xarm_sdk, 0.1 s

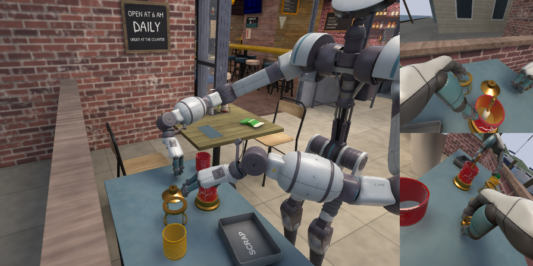R 701 -352 43, 1 2 -100, 21 98 2, 18, tips 21 38 153, 33 75 155, 9 76 154. L 736 -67 136, -1 -55 -83, -99 12 -6, 111, tips 21 8 153, 34 -124 154, 9 -124 155. Camera 1137 555 694, -49 -77 -41, -85 53 2
right.set_servo_cartesian([701.0, -351.8, 43.3, 179.1, 0.2, 167.9])
right.set_gripper_position(127)
right.move_thumb(21.4, 37.6, 153.2)
right.move_index(33.2, 75.3, 154.6)
right.move_middle(8.8, 76.5, 153.9)
left.set_servo_cartesian([736.0, -67.1, 135.8, -175.6, -33.1, -99.1])
left.set_gripper_position(795)
left.move_thumb(21.3, 7.9, 153.0)
left.move_index(33.9, -124.0, 154.5)
left.move_middle(9.3, -123.7, 154.7)

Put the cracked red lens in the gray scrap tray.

right.set_servo_cartesian([701.1, -351.8, 43.6, 179.1, 0.3, 167.9])
right.set_gripper_position(21)
right.move_thumb(23.0, 50.9, 149.9)
right.move_index(32.0, 68.1, 152.5)
right.move_middle(8.3, 69.6, 151.6)
left.set_servo_cartesian([710.0, -60.0, 136.0, -176.6, -41.8, -94.5])
left.set_gripper_position(797)
left.move_thumb(21.3, 8.4, 153.1)
left.move_index(33.8, -123.9, 154.5)
left.move_middle(9.2, -123.7, 154.6)
